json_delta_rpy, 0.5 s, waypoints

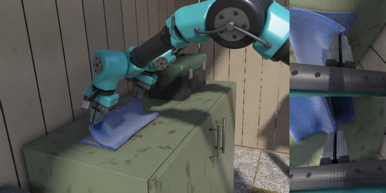R 791 -170 93, 38 -5 -92, 92 -13 38, 3. L 829 105 92, 37 -6 -93, 92 -13 38, 3. Camera 394 784 381, 35 -90 -28, -94 -34 -7

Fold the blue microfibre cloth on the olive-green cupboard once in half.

{"right": {"position": {"x": 40.5, "y": -5.4, "z": -26.0}, "rotation": {"roll": -0.5, "pitch": 0.0, "yaw": 0.1}, "grip": 0.00}, "left": {"position": {"x": 38.1, "y": -4.5, "z": -27.1}, "rotation": {"roll": 0.0, "pitch": -0.1, "yaw": 0.0}, "grip": 0.00}}
